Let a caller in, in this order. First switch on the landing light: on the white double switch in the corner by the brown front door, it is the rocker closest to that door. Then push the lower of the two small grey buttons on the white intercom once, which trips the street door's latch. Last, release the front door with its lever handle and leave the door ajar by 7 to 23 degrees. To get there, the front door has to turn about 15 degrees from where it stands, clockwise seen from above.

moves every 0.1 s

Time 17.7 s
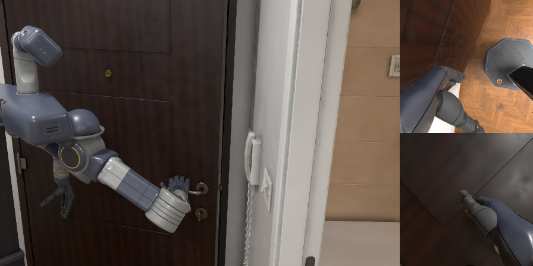C517 R484679618506574567486434574000t565595580i523580605m505587612r487579606l468568591e484627494 L362695618451573452449431449096t515512623i521394624m504394625r487393622l472396602e409627568

R496469494m500498500
R493471480
R490476465
R487483455e486469463
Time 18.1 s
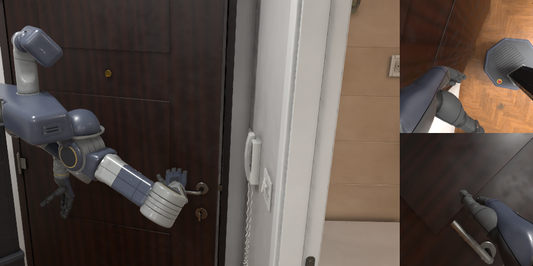C517 R481666606506573568487433573000t564595580i523581605m505585612r487579606l468568591e482618484 L362695618451572452449431449096t515512623i521394624m504394625r487393622l472396602e409627568

R485490453e482471465
R487494461
R490497472
R495499486
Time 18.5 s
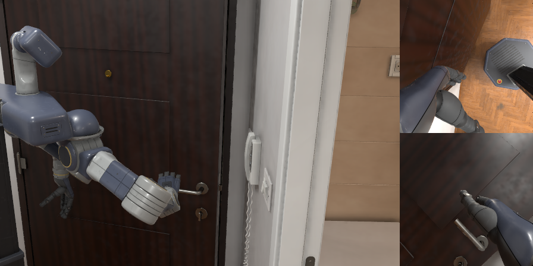C517 R476664591506573568487433573000t564595580i523581605m505585612r487579606l468568591e474608471 L362695617451573452449431449096t515512623i521394624m504394625r487393622l472396602e409627568

R498500497
hold
hold
hold
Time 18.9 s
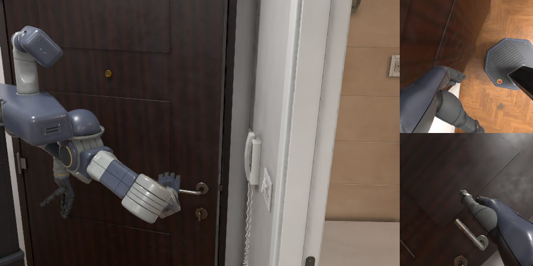C517 R476664591506573568487433573000t564595580i523581605m505585612r487579606l468568591e474607470 L362695618451572452449431449096t515512623i521394624m504394625r487393622l472396602e409628568

hold
hold
hold
hold
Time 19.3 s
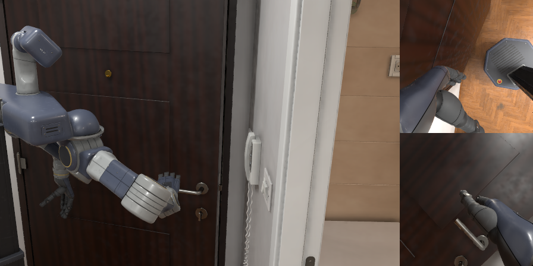C517 R476664591506573568487433573000t564595580i523581605m505585612r487579606l468568591e474607470 L362695617451573452449431449096t515512623i521394624m504394625r487393622l472396602e409627568

hold
hold
hold
hold
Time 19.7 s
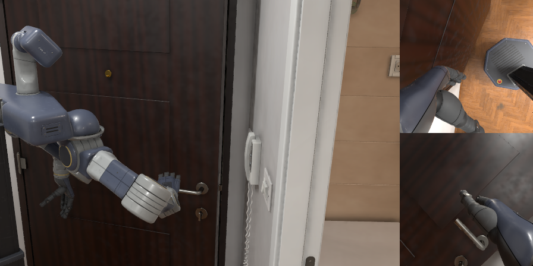C517 R476664591506573568487433573000t564595580i523581605m505585612r487579606l468568591e474607470 L362695617451573452449431449096t515512623i521394624m504394625r487393622l472396602e409627568

hold
hold
hold
hold
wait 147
done
